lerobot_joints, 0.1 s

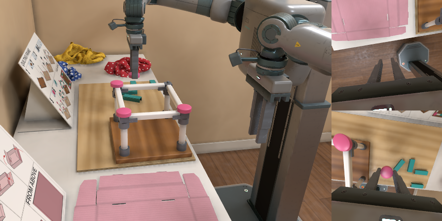R joints 98 39 -95 115 -85 88 -102, 539 -167 164, 1 -1 -100, -3 -100 1, 45. L joints 86 95 -67 141 105 -102 46, 313 449 221, 0 0 -100, -2 -100 0, 31. Torso joints 694. Base. Camera 713 1100 640, -21 -87 -45, -97 22 4
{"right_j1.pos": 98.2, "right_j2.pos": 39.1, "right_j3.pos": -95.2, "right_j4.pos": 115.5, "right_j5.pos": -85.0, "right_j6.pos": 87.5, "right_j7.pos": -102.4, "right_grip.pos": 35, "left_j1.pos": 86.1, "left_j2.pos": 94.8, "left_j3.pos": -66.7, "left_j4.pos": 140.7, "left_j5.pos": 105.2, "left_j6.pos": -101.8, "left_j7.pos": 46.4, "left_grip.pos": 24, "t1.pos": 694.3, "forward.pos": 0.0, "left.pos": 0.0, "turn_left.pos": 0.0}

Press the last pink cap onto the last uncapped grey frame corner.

{"right_j1.pos": 101.1, "right_j2.pos": 32.7, "right_j3.pos": -93.2, "right_j4.pos": 120.7, "right_j5.pos": -80.7, "right_j6.pos": 87.9, "right_j7.pos": -90.9, "right_grip.pos": 27, "left_j1.pos": 86.3, "left_j2.pos": 94.8, "left_j3.pos": -66.5, "left_j4.pos": 140.6, "left_j5.pos": 105.5, "left_j6.pos": -101.9, "left_j7.pos": 46.4, "left_grip.pos": 24, "t1.pos": 692.9, "forward.pos": 0.1, "left.pos": 0.0, "turn_left.pos": 0.0}
